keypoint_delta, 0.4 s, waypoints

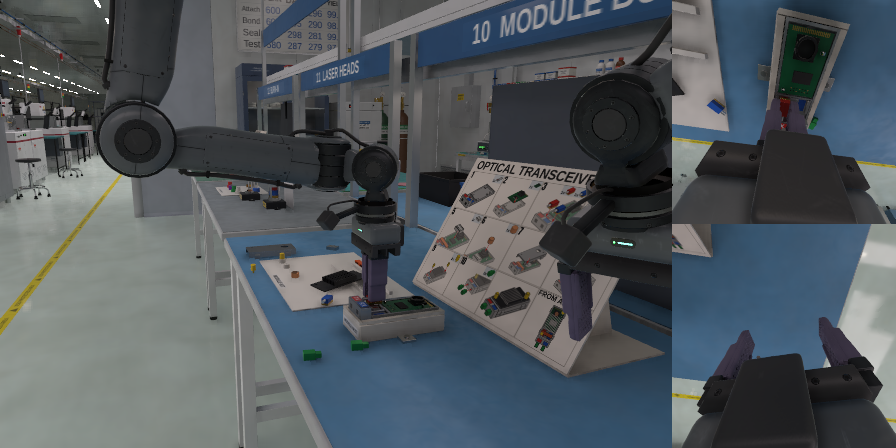R 275 195 413, 23 97 13, 62 -4 -78, 94. L 64 281 779, 1 100 1, 31 1 -95, 13. Base. Camera 341, 0 21 98, 100 0 0

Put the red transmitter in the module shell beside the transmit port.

L500507500495501512503501487 B500500500
